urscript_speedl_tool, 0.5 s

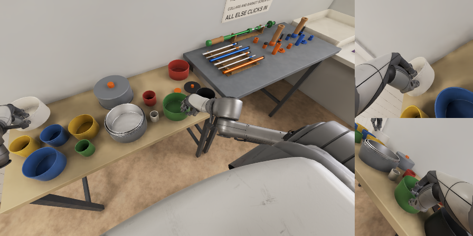R 42 565 429, -29 93 23, -72 -37 58, 0, tips 17 42 133, 25 58 135, 7 56 134, -12 58 131. L -640 518 348, -20 93 32, 50 37 -78, 0, tips 17 -43 134, 25 -59 135, 6 -56 134, -11 -59 131. Base. Camera 623, 0 82 57, 100 0 0

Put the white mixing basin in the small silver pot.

speedl(in_tool([0.000, 0.000, 0.000, 0.00, 0.00, 0.00]), a=5) # right
rq_move(255) # right
set_thumb([0.000, 0.000, 0.000]) # right
set_index([0.000, 0.000, 0.000]) # right
set_middle([0.000, 0.000, 0.000]) # right
set_ring([0.000, 0.000, 0.000]) # right
speedl(in_tool([0.153, 0.072, -0.131, -0.07, 0.16, 0.50]), a=5) # left
rq_move(255) # left
set_thumb([0.000, 0.000, 0.000]) # left
set_index([0.000, 0.000, 0.000]) # left
set_middle([0.000, 0.000, 0.000]) # left
set_ring([0.000, 0.000, 0.000]) # left
set_base([0.000, 0.000, 0.000])
